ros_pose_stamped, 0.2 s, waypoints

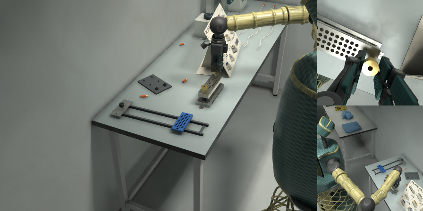R 616 -493 128, 0 0 -100, 14 -99 0, 27. Base. Camera 13 1145 1140, 41 -70 -58, -88 -47 -5
pose: {position: {x: 0.6157, y: -0.4929, z: 0.1285}, orientation: {x: -0.997, y: -0.071, z: 0.000, w: 0.001}}
gripper: {position: 0.0268}
base: {forward: 0.0000, left: 0.0000, turn_left: 0.000}

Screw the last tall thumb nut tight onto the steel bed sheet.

pose: {position: {x: 0.6159, y: -0.4936, z: 0.1259}, orientation: {x: -0.997, y: -0.071, z: -0.001, w: 0.001}}
gripper: {position: 0.0179}
base: {forward: -0.0001, left: 0.0000, turn_left: 0.000}
